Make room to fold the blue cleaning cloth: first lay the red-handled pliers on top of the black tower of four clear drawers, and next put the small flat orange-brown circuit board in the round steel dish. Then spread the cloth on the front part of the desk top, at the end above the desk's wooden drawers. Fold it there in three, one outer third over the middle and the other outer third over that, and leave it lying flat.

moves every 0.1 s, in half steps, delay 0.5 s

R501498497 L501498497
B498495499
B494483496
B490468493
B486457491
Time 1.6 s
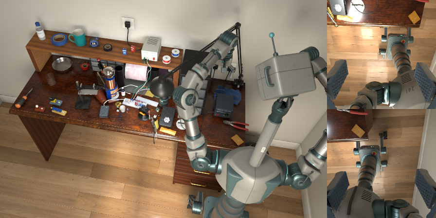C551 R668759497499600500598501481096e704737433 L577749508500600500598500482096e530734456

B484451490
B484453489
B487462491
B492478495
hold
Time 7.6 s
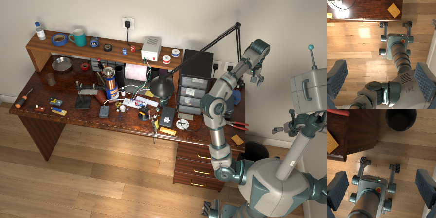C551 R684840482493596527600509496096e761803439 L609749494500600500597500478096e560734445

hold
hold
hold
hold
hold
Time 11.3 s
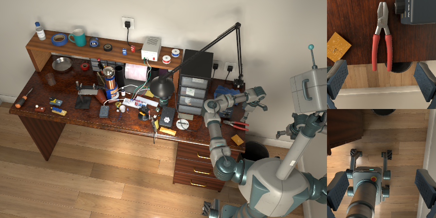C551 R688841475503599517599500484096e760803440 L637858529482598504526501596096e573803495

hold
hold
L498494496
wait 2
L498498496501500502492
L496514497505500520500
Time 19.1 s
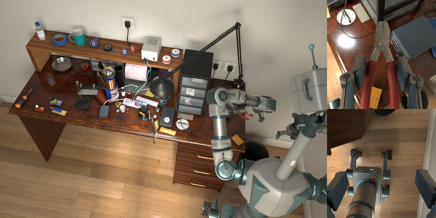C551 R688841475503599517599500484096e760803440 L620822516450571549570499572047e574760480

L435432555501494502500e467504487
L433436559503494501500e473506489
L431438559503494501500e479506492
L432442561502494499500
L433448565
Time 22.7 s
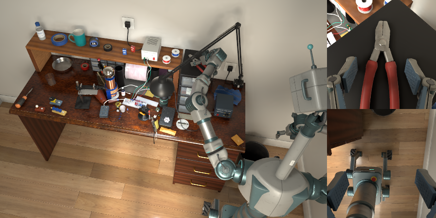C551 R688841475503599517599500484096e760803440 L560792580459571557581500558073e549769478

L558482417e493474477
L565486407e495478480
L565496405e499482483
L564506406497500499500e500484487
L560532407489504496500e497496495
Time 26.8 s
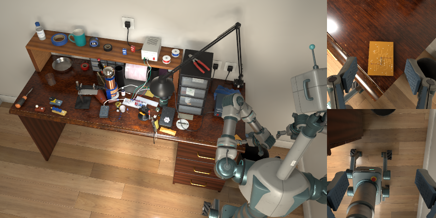C551 R689841475503599517599500484096e760803440 L634873495462572558583500555073e599782489

hold
L499498498
hold
hold
hold
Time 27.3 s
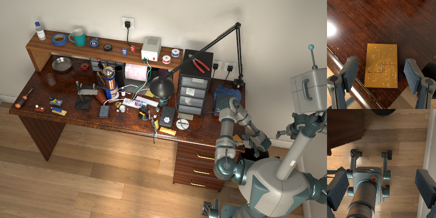C551 R688841475503599517599500484096e760803440 L632882498460571559583500555065e597794493

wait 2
L500476504493500494500
L500452509487500491500
L498438514483500488500
L490434516483502488500
L467440524487514491500e412456487
L440448533491526495500e390460479
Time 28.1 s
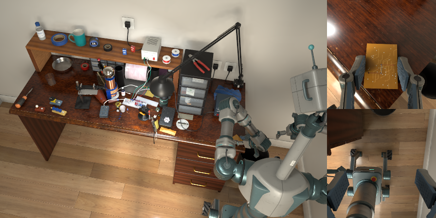C551 R688841475503599517599500484096e760803440 L632882498461571558583501555049e597794493

L418452537495534498500e363468468
L404458536497538499500
L406462536497538499500e343514444
L416464533497534499500e352544440
L432472525500526500500e388544445
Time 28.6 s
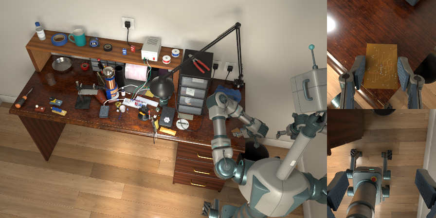C551 R688841475503599517599500484096e760803440 L629868503470581550586500551049e578783491

L453480518500518500500e429532458
L477488508e468514480
L496494502501502502500
hold
L503496496
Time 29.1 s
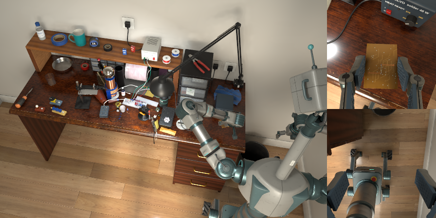C551 R688841475503599517599500484096e760803440 L604856514491584554598499517049e537783478

hold
hold
B499503499
B496510498
B492520496
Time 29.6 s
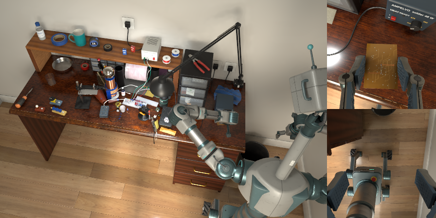C551 R688841475503599517599500484096e760803440 L599855515494584554599500511049e528786472

B488530494
B484540492
B481548490
B478553489
B477557488
B476559488
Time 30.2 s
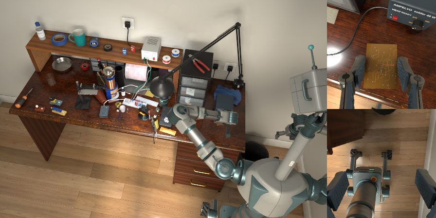C551 R687842474502599517599501483096e756803438 L598854515493584554599501511049e524786471

B476560488
B476558488
B477555489
B479550490
B482544491
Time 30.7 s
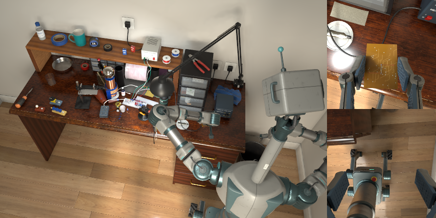C551 R659841468504599517598500479096e728803431 L572855512496584554600500507049e498787471

L505496497500500500500 B485536492
B489527494
B493517497
B497507499
B499503500
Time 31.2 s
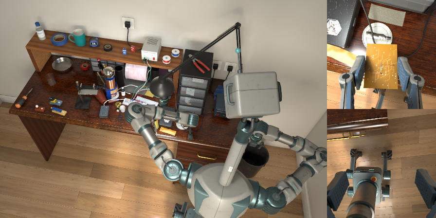C551 R629841462505599517597500475096e698803421 L544855510499584555600500503049e469786473

B499506500
B497512499
B495518498
B494524497
B493529497
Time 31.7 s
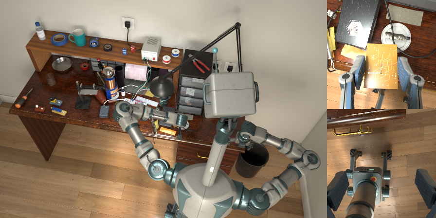C551 R616841460505599516596500473096e686804416 L532855510500584554600499501049e458786474

B492532496
B490535496
B489539496
B488543495
B487547494
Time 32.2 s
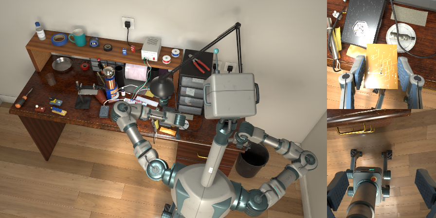C551 R611841460504599517596501473096e677803418 L528854510500584555600500500049e450787475

B486551494
L496498500 B485555494
B484558494
B483561494
B483563493
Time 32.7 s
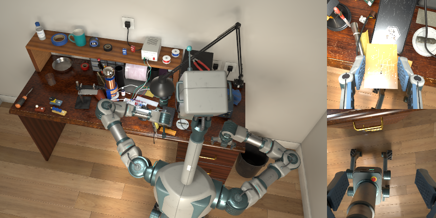C551 R591841461505599516596500471096e657803418 L508854512501584555600500499049e430787478

B483565492
B482567493
B481569493
B481570492
B481571492
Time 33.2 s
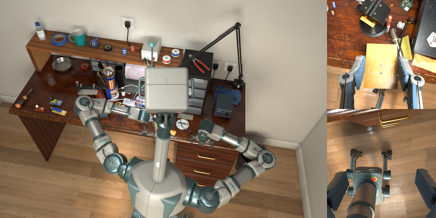C551 R561841463505599516595500469096e626803418 L479854516502584555600500496049e401787483

B481571492
B481571492
B481570492
B481570493
B481569493
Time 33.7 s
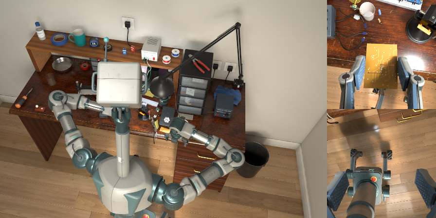C551 R525841466506599516594500466096e589803419 L445854521504584554600500493049e366787491

B481568492
B482567492
B483565493
B483562494
B484559494
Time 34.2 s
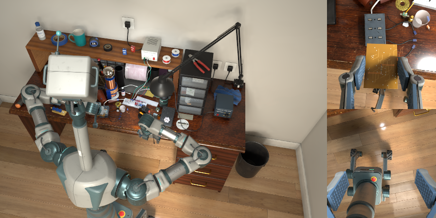C551 R487841471506599516593500463096e550803421 L409854528505584554600500490049e329786501

B485556494
B486553494
B486550494
B487546495
B488542495
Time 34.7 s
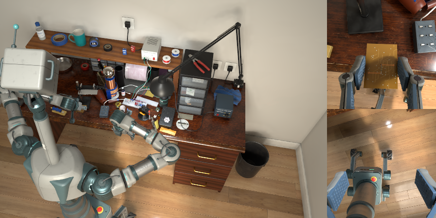C551 R451841476507599516592500461096e513803424 L375855536507584554599500488049e295786510

B490538496
B491534496
B492529497
B493525497
B495520498
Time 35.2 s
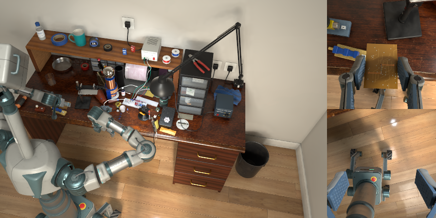C551 R424841480507599515591500459096e485803427 L349855542508584554599500485049e269786518

B496515498
B497510499
hold
B503504500
B512511500
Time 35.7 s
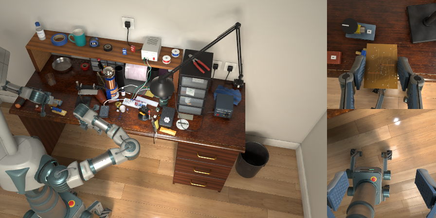C551 R407841484507599515591500458096e467803430 L333855546509584554599500484049e252786524

B524521500
B533530500
B539537500
B542539500
B541536500
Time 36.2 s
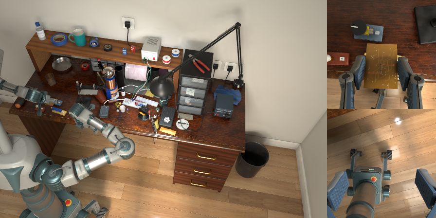C551 R402841485508599515590500457096e463803431 L328855547509584554599500484049e248786526

B535530500
B526521501
B514511501
hold
hold
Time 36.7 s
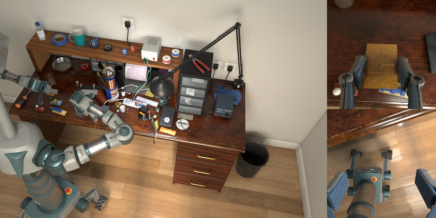C551 R397841509507599515590500457096e456803456 L323855572509584554599500484049e241787549

hold
hold
hold
hold
hold
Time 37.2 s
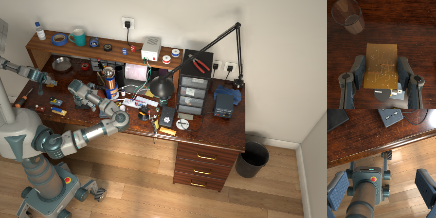C551 R393841525508599515591499458096e454803469 L319855588509584553599499484049e239786565

hold
hold
hold
L504500518504494500500
L504504542509488500500
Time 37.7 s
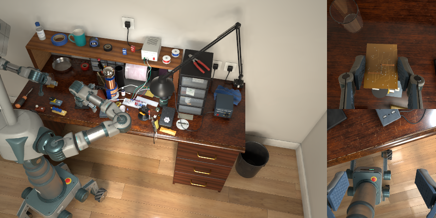C551 R394841524507599515590500457096e453803470 L320855587509584554599500484049e239786564

L508508563512482501500
L510510577516476501500e545504521
L509510584518474500500e554506521
L510510586518476500500e556508520
L507512585518476500500e558512519
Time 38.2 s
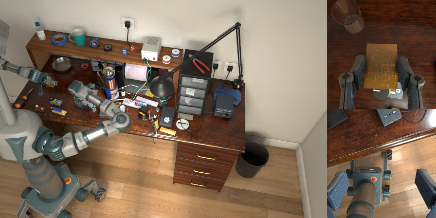C551 R394841524507599515590500457096e453803470 L320855589508583555599500486049e239787565

L503512585518476500500
L500512580513482500500
Re500502500 L498512574509490500500e524538513
L491514570506496499500e513538509
L486516569
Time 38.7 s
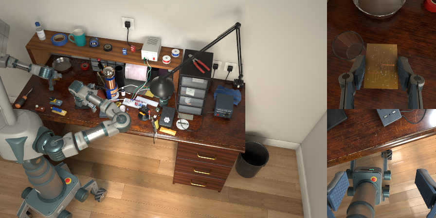C551 R394841524507599515590500457096e453803470 L322858608496576565600501505049e251788569

L485514567502500499500
L485516562
L490516549
L492516535
L493518523
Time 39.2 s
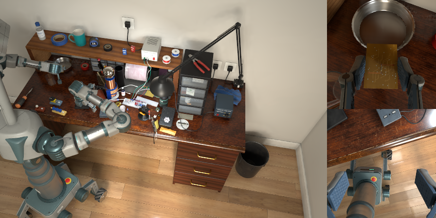C551 R394841524507599515591500457096e453803470 L322863630484569571598501521049e259795573

L495522518
L498524514
L497524512
L497522512
L496520511e519510502
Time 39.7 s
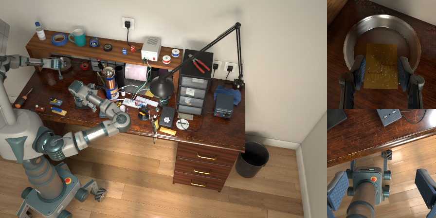C551 R394841524507599515591500457096e453803470 L318869648484568571598500522049e262800574

L498510505e514508502
L500500500e507508501
Le507504501
hold
hold
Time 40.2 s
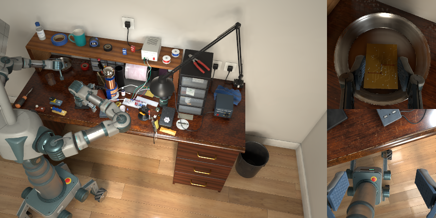C551 R394841524507599515591500457096e453803470 L317876653484568571598500522049e265805575

hold
L501498497500500500513
hold
hold
hold
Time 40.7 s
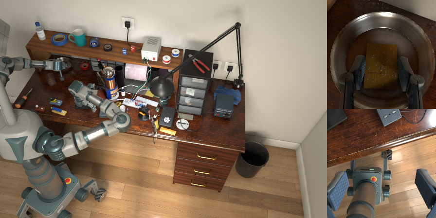C551 R394841524507599515591500457096e453803470 L317878654484568571598500522049e266806575

L500494496
L500478487
L504460476
L505450469
L507450463
L511454453e494470496
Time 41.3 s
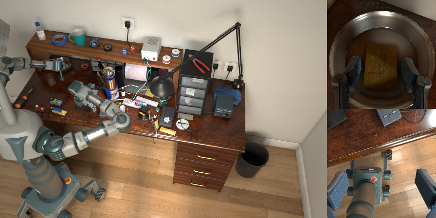C551 R394841524507599515591500457096e453803470 L317879654484568571598500522062e266806575

L514460436e494474496
L515460420e491476495
L516462408498500501503
L514464403494502501500
L510468400487506500510
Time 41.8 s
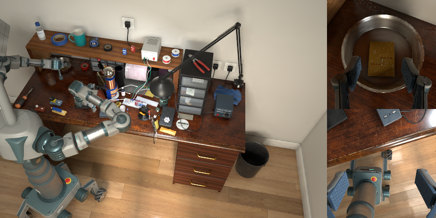C551 R394841524507599515591500457096e453803470 L318871649484568572598500521062e262801574

L506470395478510500500e480474490
L501472391471512498507
L498474388468514498500
L495476387466516498506
L496476389466516498500e476484487
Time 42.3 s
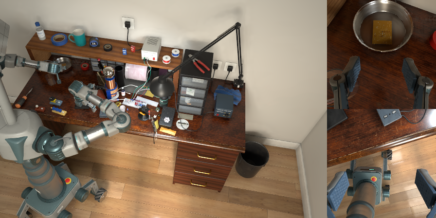C551 R394841524507599515591500457096e453803470 L322861629485569571598500521065e257794572

L498478388466514498506
L497478395469512499500
L498480408473512499500
L499484428478510500500
L498488450482506500500
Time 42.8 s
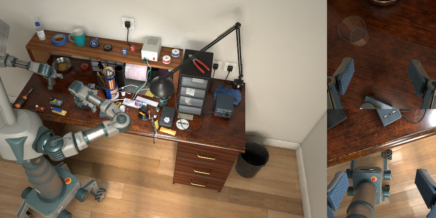C551 R394841524507599515591500457096e453803470 L322853597495585553600502508085e248789568

L501492473
hold
hold
hold
L499498498500502500500
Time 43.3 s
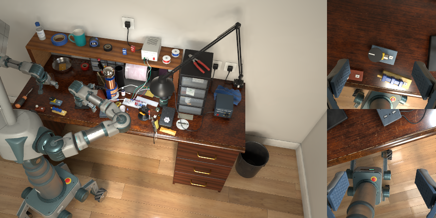C551 R394841524507599515591500457096e453803470 L322848573501595532600501496091e243786566

Le498518505
L501496497e499540512
Le504550514
L501498497e504552514
Le505556511
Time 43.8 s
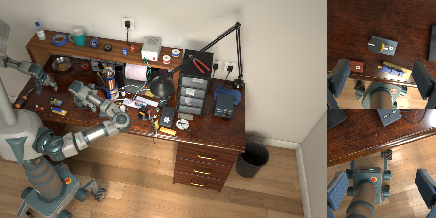C551 R394841524507599515591500457096e453803471 L322847569501597526600500494091e243786566

L499498498500500500500e504552509
Le508552507
Le512558507
L501498497e512548506
Le508526503
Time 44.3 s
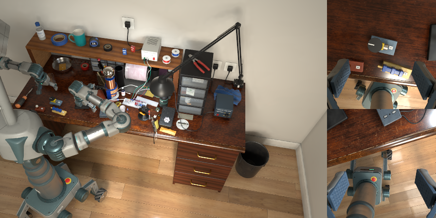C551 R394841524507599515591500457096e453804471 L322847569501597526600500494091e243795568

hold
hold
hold
hold
B499499500
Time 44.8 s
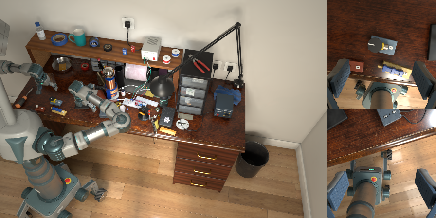C551 R394841524507599515591500457096e453804470 L322847569502597526600500494091e244809570

B496491502
B490479505
B485466508
B481455510
B478448512
B475445513
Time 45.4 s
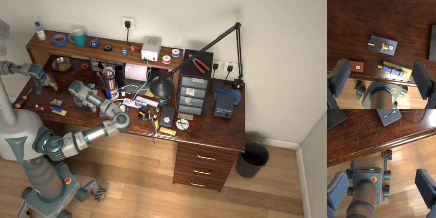C551 R394841524507599515591500457096e453803470 L322847569501597526600500494091e245810570

B475446513
B477449512
B480455510
B483464508
B488475506
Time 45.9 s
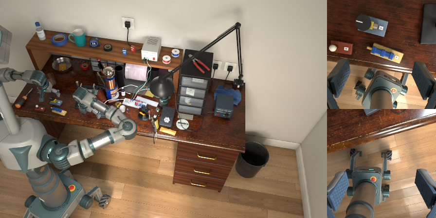C551 R404841509507599516592500460096e467804456 L331847552501597526600500497091e256810551

B494486504
B499494501
B501495501
B502489502
B503481504
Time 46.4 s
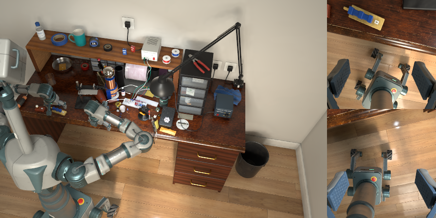C551 R421841489506599516593501464096e483803441 L345847528499596526600501501091e267810524

B505473505
B506467506
B506463508
B507459509
B509455510
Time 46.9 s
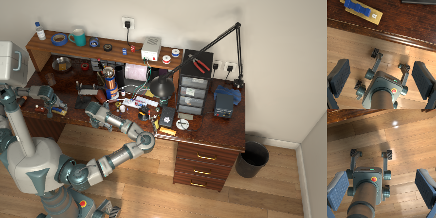C551 R422841488507599516594499465096e487803439 L346848526500597526600500502091e270810520

B510451511
B510447511
B510442512
B511438513
B512434513
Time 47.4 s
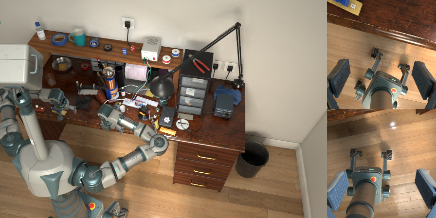C551 R440841484505599516595500468096e505804436 L363847520498597526600500505091e287810514

B513432514
B513431515
B513430515
B513430514
B514429514
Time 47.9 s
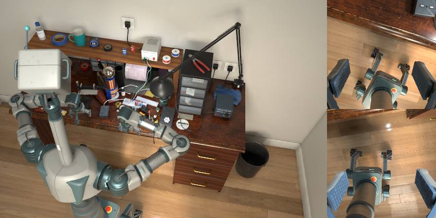C551 R462841481505599516596500471096e534804436 L384847515498597526600500509091e312810503

B514430515
B513430515
B513432514
B512434514
B512436513
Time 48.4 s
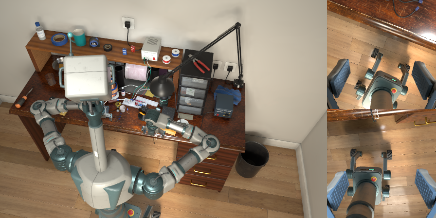C551 R500841478504599517597500477096e569804438 L420847506496597526599500515091e345810492

B511439513
B511443512
B510447511
B509452510
B508457509
